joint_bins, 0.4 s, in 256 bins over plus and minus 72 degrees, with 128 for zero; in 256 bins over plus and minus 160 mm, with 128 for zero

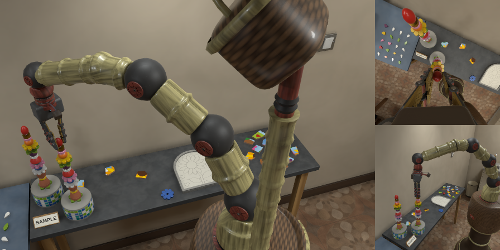R joints 9 30 17 62 0 71 21, 736 -108 1138, 0 -1 -100, -49 -87 0, 26. Torso joints 265. Base. Camera -21 705 2047, 24 -73 -64, -95 -30 -1

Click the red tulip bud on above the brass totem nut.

128 128 128 128 128 127 128 30 128 128 128 128
